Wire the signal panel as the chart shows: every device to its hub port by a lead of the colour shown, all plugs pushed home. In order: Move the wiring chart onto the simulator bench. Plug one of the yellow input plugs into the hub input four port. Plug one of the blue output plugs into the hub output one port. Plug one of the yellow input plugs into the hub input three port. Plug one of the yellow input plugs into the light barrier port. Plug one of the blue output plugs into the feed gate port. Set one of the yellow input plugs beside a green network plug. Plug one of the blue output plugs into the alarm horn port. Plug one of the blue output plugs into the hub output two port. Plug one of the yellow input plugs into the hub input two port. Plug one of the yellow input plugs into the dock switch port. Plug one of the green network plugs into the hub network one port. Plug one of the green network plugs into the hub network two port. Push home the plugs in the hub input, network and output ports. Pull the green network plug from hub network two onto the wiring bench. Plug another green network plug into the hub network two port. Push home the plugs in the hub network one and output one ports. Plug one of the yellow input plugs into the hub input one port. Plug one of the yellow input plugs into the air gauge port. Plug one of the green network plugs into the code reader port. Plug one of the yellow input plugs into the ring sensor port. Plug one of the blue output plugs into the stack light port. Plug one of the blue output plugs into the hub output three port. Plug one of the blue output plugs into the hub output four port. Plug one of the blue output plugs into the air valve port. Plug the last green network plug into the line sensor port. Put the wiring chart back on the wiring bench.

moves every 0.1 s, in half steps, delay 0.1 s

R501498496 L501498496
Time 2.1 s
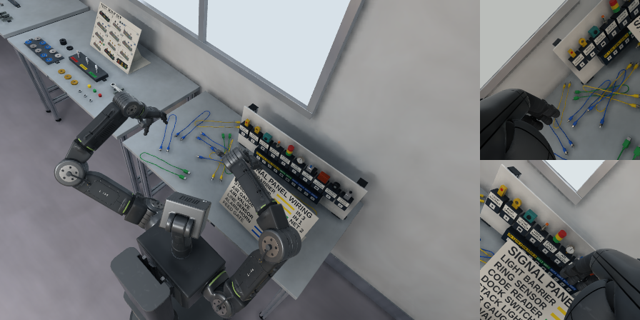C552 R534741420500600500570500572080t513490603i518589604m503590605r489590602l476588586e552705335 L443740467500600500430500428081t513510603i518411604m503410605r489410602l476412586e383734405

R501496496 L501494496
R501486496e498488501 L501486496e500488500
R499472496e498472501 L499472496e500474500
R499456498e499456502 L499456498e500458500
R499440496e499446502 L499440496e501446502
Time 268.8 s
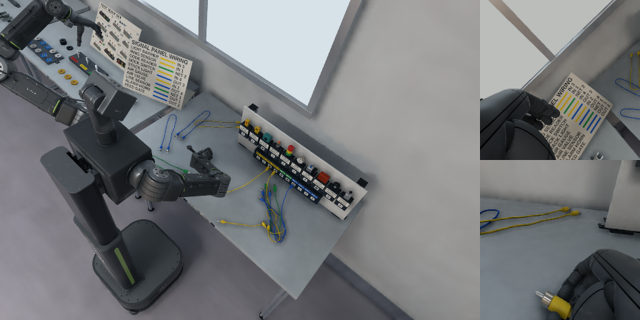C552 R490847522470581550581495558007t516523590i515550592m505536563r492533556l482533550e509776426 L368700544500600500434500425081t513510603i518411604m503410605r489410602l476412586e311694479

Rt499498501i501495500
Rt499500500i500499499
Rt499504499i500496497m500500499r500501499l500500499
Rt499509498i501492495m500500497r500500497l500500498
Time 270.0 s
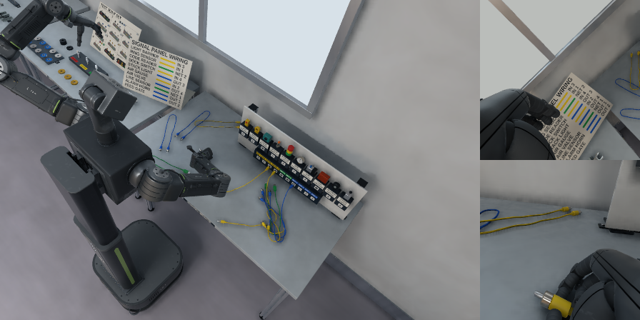C552 R490847522470581550581495558002t516526590i516546592m505537556r492533551l483533546e509776427 L368700544500600500434500425081t513510603i518411604m503410605r489410602l476412586e311694479

hold
Rm500500498
Rt499506498i501494496m500500501r499500501l500500501
Rt499500500i500504499m500498503l500500502
Rt498495501i499511499m500499506r500500504l500501504
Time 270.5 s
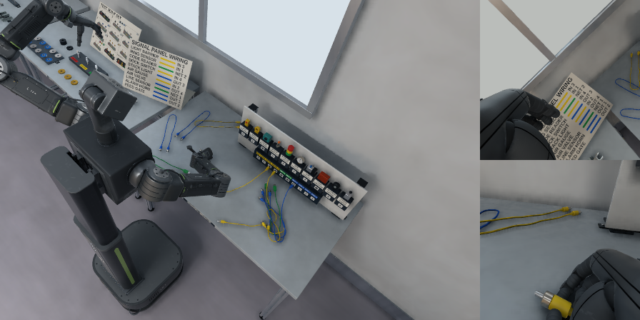C552 R490847522470581550581495558003t516526590i515547592m506536555r492533549l482533545e509776426 L368700544500600500434500425081t513510603i518411604m503410605r489410602l476412586e311694479

Rt498494502i499511500m500500505l500500505
Rt498494502i499509500m500501505
Rt497494501i499503500r500500502
Rl500500502
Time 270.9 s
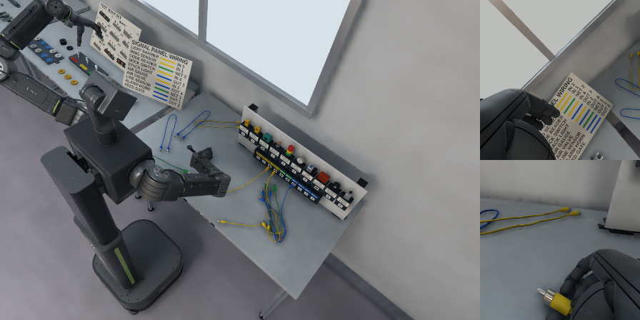C552 R490847522470581550581495558012t516523590i514559592m506536561r492533553l482533550e509776427 L368700544500600500434500425081t513510603i518411604m503410605r489410602l476412586e311694479

Rt497495501m499501502
Rt497496501r500501501
hold
hold
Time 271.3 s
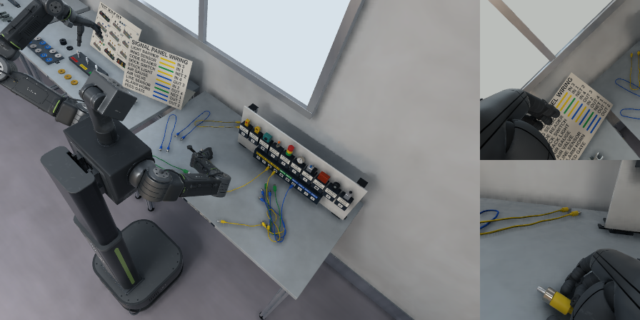C552 R490847522470581550581495558015t515520590i514558591m505536562r492533555l482533551e509776427 L368700544500600500434500425081t513510603i518411604m503410605r489410602l476412586e311694479

hold
Rt497498501
R499494496
R500474494500502503500m501500502l500500499
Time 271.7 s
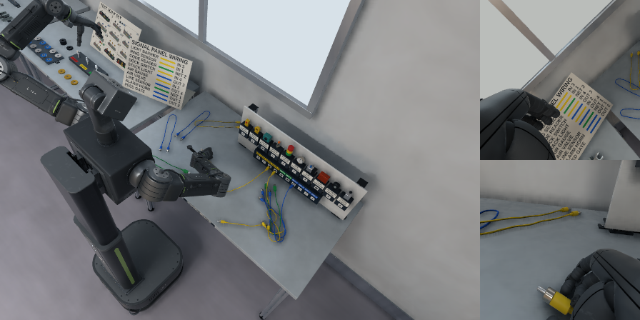C552 R490847522470581550581495558015t515520590i514558591m505537562r492534555l482533551e510776427 L368700544500600500434500425081t513510603i518411604m503410605r489410602l476412586e311694479

R513460478498506504500
R534456451497510505500t500501500m501500500e544468456
R547466429497510505500t501502500m500500499e549468441
R550478424497510505500t502502500
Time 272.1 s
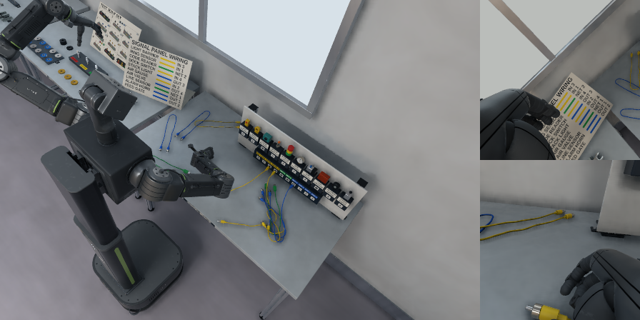C552 R492842518470581550583497555016t512519591i514558591m506537563r492534555l482533550e513773424 L368700545500600500434500425081t513510603i518411604m503410605r489410602l476412586e311694479

R539488439
R525494462498504504500
hold
hold
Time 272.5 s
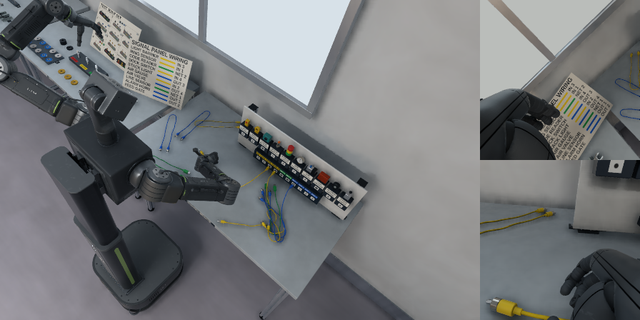C552 R498840509470581550585499552014t514520591i514558591m505537563r492534555l482533550e518770415 L368700544500600500434500425081t513510603i518411604m503410605r489410602l476412586e311694479

R502498496
hold
hold
hold
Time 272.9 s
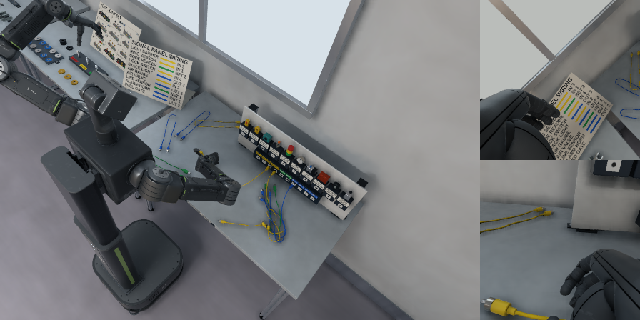C552 R498840509469581550585500552014t514520591i514558591m505537563r492534555l482533550e519770414 L368700544500600500434500425081t513510603i518411604m503410605r489410602l476412586e311694479

hold
hold
hold
hold
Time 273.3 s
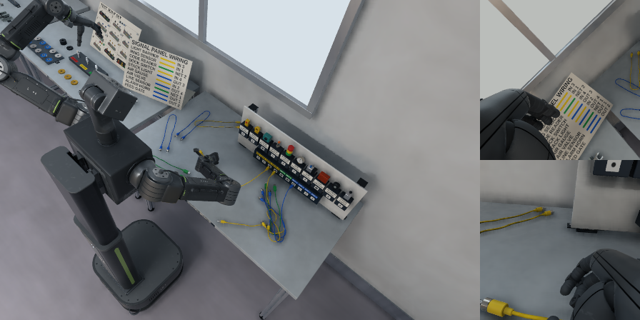C552 R498840509469581550585500552014t514520591i514558591m505537563r492534555l482533550e519770414 L368700544500600500434500425081t513510603i518411604m503410605r489410602l476412586e311694479

hold
hold
hold
hold
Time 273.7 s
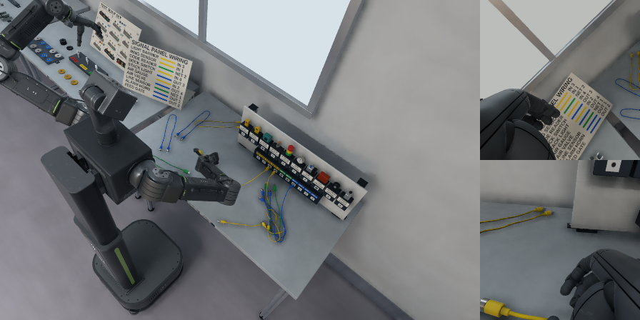C552 R498840509469581550585500552014t514520591i514558591m505537563r492534555l482533550e519770414 L368700544500600500434500425081t513510603i518411604m503410605r489410602l476412586e311694479

hold
hold
R479500516500492500500
R464500532500486500500
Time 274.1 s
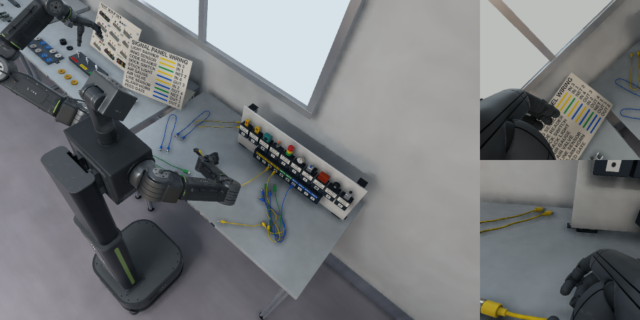C552 R498840509469581550585500552014t514520591i514558591m505537563r492534555l482533550e519770414 L368700544500600500434500425081t513510603i518411604m503410605r489410602l476412586e311694479

R462498533
hold
R488498508
hold
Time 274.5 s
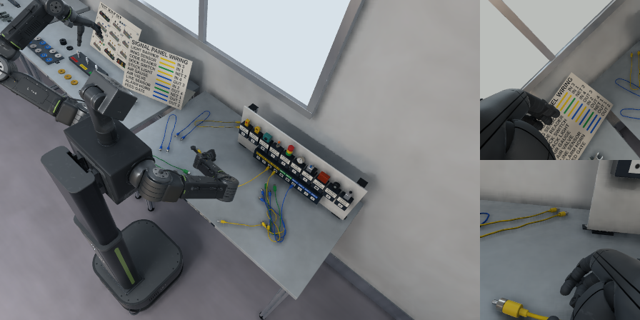C552 R493840514467581548582500557014t514520591i514558591m505537563r492534555l482533550e517770419 L368700545500600500434500425081t513510603i518411604m503410605r489410602l476412586e311694479

hold
hold
hold
hold
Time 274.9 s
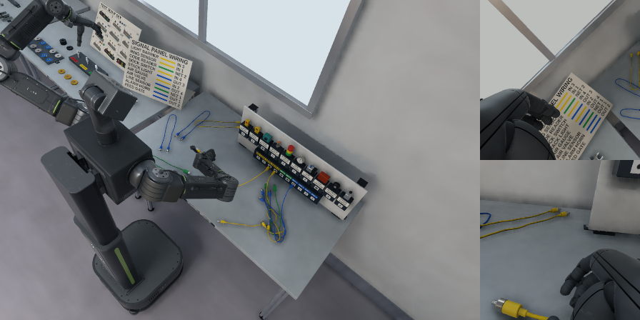C552 R493840514466581548582500557014t514520591i514558591m505537563r492534555l482533550e517770419 L368700544500600500434500425081t513510603i518411604m503410605r489410602l476412586e311694479

hold
hold
hold
hold
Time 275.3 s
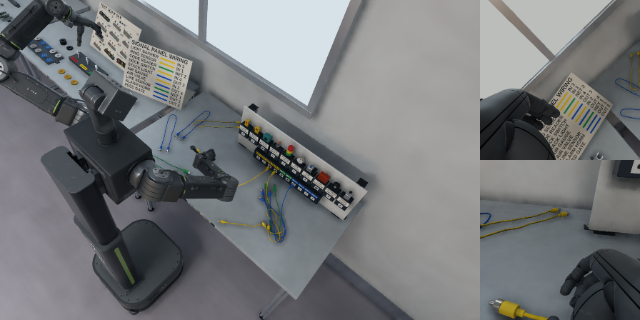C552 R493840514466581548582500557014t514520591i514558591m505537563r492534555l482533550e517770419 L368700544500600500434500425081t513510603i518411604m503410605r489410602l476412586e311694479

hold
hold
hold
hold
